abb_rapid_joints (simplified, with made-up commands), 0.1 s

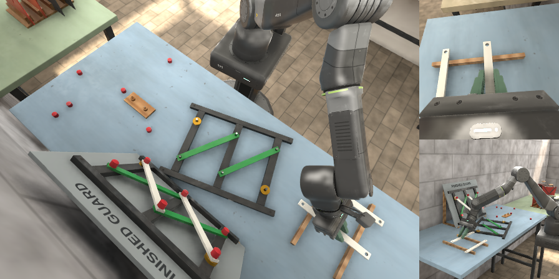R joints -42 58 58 49 35 108, 573 543 904, 12 70 -70, 99 -17 0, 18. Torso joints 456. Camera 794 208 1564, -37 -17 -91, -52 85 5
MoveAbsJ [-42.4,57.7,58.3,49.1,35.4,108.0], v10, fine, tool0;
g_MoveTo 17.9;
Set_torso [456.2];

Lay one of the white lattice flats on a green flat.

MoveAbsJ [-40.4,52.0,67.3,51.9,31.9,106.0], v400, fine, tool0;
g_MoveTo 0.0;
